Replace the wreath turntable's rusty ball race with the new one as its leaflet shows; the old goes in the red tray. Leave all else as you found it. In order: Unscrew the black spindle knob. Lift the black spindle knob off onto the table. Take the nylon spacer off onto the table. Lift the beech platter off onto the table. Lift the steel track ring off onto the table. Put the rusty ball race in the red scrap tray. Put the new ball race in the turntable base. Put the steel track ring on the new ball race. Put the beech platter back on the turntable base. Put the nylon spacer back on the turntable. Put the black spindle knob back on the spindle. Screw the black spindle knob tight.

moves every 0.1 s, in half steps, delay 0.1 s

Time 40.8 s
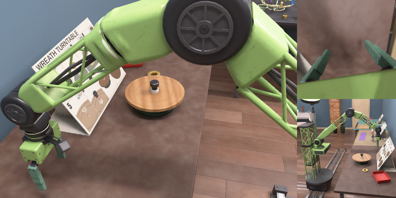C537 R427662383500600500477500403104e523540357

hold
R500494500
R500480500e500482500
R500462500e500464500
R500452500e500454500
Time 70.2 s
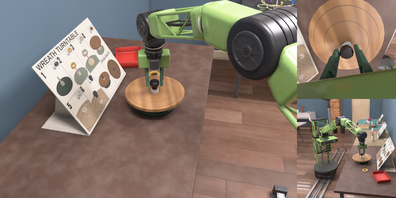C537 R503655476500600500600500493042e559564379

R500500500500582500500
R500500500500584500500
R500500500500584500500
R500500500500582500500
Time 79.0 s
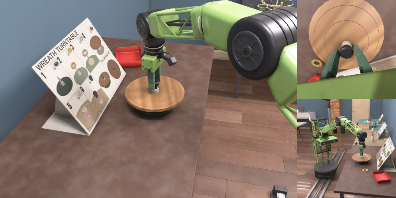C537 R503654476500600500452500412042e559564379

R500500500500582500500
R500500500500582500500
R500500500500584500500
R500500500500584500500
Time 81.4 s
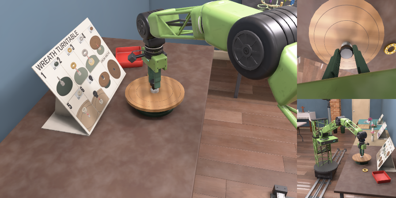C537 R503654476500600500448500585034e559563379

R500498500500420500500
R500498500500420500500
R500498500500418500500
R500498500500418500500
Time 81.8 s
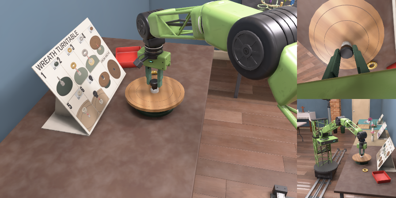C537 R503654476500600500409500541034e559563379

R500500500500418500500
R500500500500420500500
R500500500500420500500
R500498500500418500500
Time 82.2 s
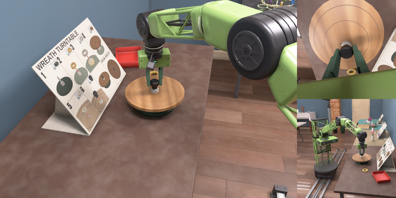C537 R503654476500600500402500482034e559564379

R500498500500418500500
R500498500500418500500
R500500500500418500500
R500500500500420500500
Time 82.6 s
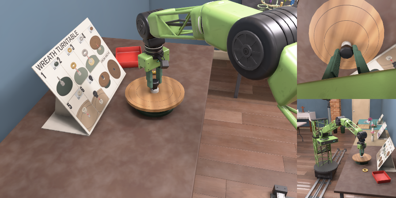C537 R503654476500600500430500429034e559564379

R500500500500420500500
R500498500500418500500
R500498500500418500500
R500498500500420500500
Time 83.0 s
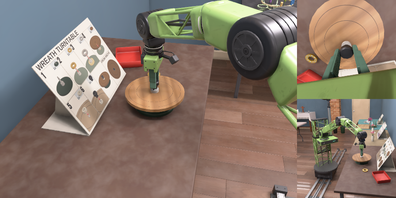C537 R503654476500600500482500402034e559563379

R500498500500420500500
R500500500500418500500
R500500500500418500500
R500500500500418500500
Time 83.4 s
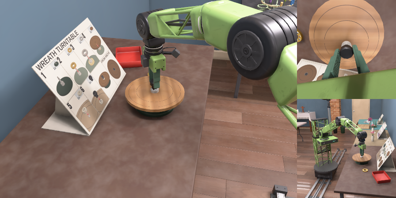C537 R503654476500600500541500409034e559563378

R500498500500418500500
R500498500500420500500
R500498500500420500500
R500498500500418500500
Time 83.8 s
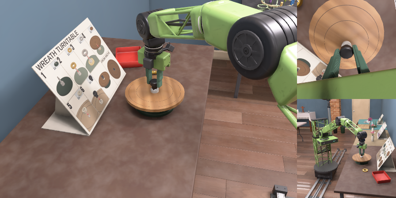C537 R503654476500600500586500449034e559563378

R500500500500418500500
R500500500500420500500
R500498500500422500500
R500496500500446500500
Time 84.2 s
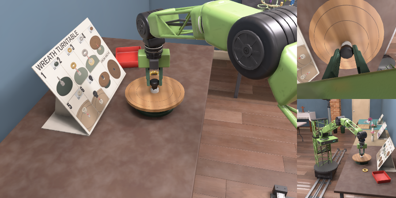C537 R503654476500600500600500506034e559563378

R500496500500478500500
R500498500
R500498500
hold
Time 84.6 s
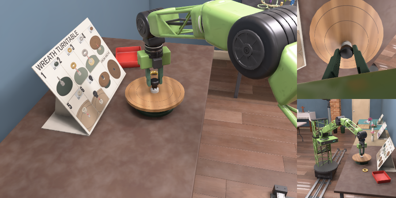C537 R503653476500600500595500530034e559563378

hold
R500482500
R497466495
R484458473500506500500
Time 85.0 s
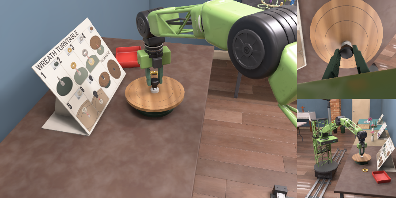C537 R503652476500600500595500530034e559562378

R470470449500512500500
R458490429500516500500
R452514420498520500500
R449532417498522500500
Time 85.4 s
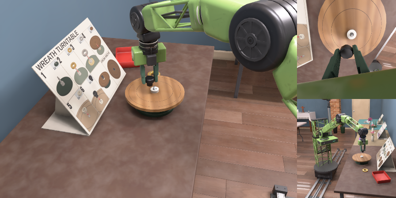C537 R497646466500600501597500523034e557554371

R451536417500520500500
R452538420500520500500
R454546422500518500500
R461560434500516500500
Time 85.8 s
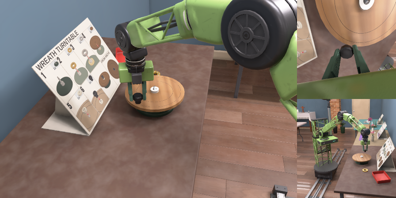C537 R486654449500600500600500507034e550547362

R470566449500512500500
R484566473
R494558490498502500500
R500542500
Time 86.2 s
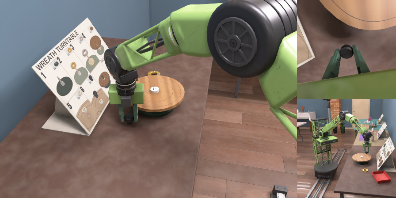C537 R480667438500600501600500499034e544549359

R500528500
R500514500
R500508500
R500504500
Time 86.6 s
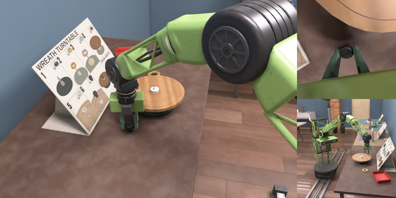C537 R480674438501600500600499498034e542553360

hold
hold
R500500500500500500511
hold
hold
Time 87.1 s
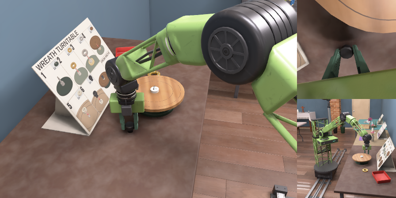C537 R480674438500600500600500498035e542553360

hold
hold
hold
R500484500
R500464500
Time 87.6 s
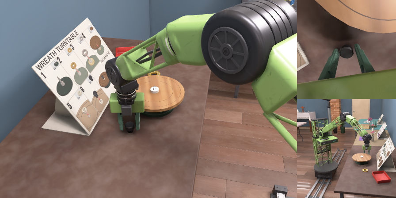C537 R480674438501600500600499498046e542553360

R501438502
R505426512500504500500
R522432535500514500500
R536450561500524500500
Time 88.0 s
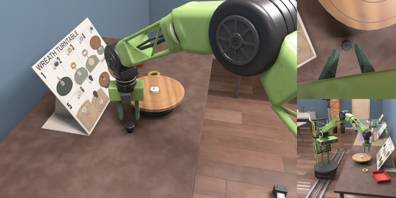C537 R481661439500600500600500496046e545548358

R546468578500530500500
R549480583500532500500
R551490585500532500500
R551492585500532500500
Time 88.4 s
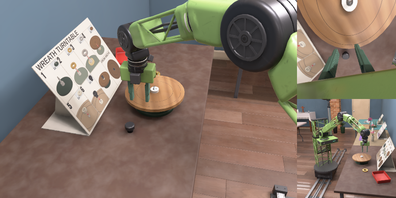C537 R491654456500600500597500474046e551550365

R550490581500530500500
R544494571500526500500
R533496556500522500500
R522496536502514500500
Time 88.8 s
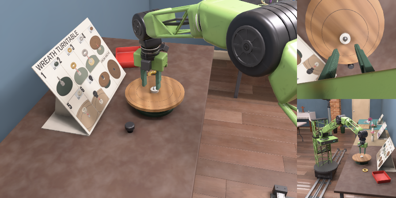C537 R501653472500600499589500454046e557560375

R512498519502508500500
hold
hold
hold
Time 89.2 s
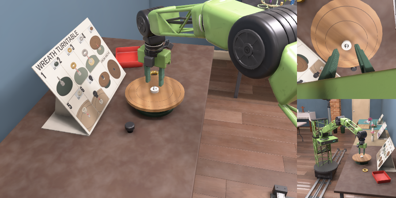C537 R503652476500600500586500450046e559563378

R500516500
R500534500
R500540502
R500530500
